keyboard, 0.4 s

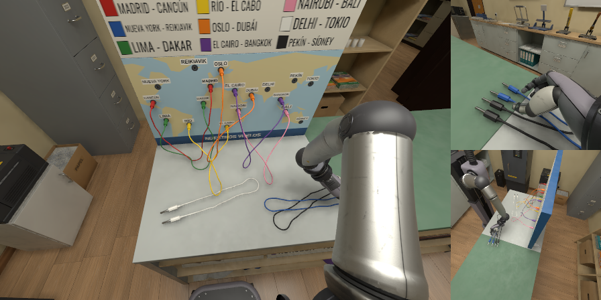R 416 558 305, 65 72 23, 34 0 -94, 15, tips 12 20 105, 13 59 106, 6 37 62, -8 33 55. Base. Head -6 49. Camera 608, 0 75 66, 100 0 0

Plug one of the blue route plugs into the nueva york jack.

> d27 f8 w2 e1 x3 thumb 0 2 0 index 0 -2 0
